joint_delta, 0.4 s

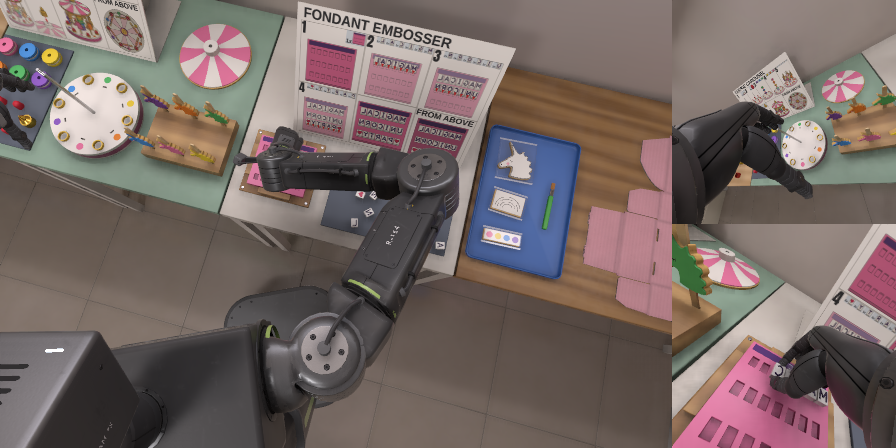R joints 72 45 -104 112 25 -69 118, 518 -152 35, 11 22 -97, 90 -44 1, 7, tips 12 26 104, 13 53 105, 5 38 53, -9 35 47, -18 35 43. L joints 132 54 -114 116 83 -70 62, 510 205 350, 0 0 -100, -100 0 0, 81, tips 13 10 103, 18 -89 104, 3 -90 105, -11 -90 102, -24 -88 86. Torso joints 780. Base. Camera 140 -239 909, 20 -2 -98, -17 -99 -1

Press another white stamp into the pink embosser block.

R502501502502503498498502t500499500i500501500m500500500r500500500l500500500 L500500500499500500500500 B500500500
